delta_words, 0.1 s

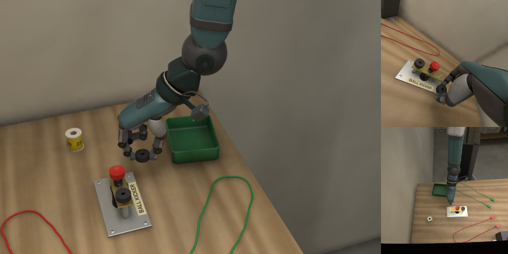R -94 627 735, 0 100 0, -100 0 -1, 12, tips 15 28 124, 15 66 125, 7 44 63. Base. Camera 1567, 0 61 79, 100 1 0

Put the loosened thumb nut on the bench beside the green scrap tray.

R right 33 down 29 away 3 tipaway 0 close 12t501506498i501493498m500500500 B500500500
